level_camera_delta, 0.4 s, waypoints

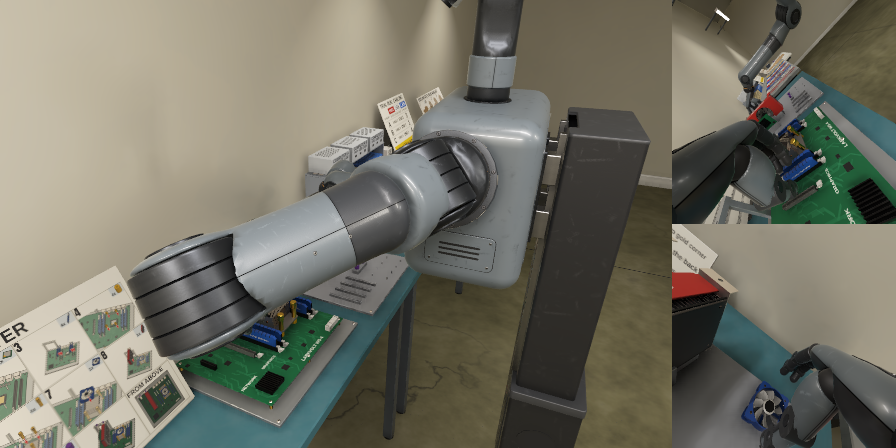R -85 648 1331, 0 100 0, -89 -1 45, 76, tips 17 0 123, 28 93 125, 6 93 125, -13 41 67. L -168 577 763, -10 98 18, -35 14 -93, 20, tips 17 -29 124, 25 -65 124, 6 -65 125, -13 -41 66. Base. Camera 702, 0 43 90, 100 0 0

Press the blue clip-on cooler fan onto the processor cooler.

R500500500500500500501t500500501i500500500m500500500 L473507444482453485499t500500500i500500500m500500500r500500500 B500500500
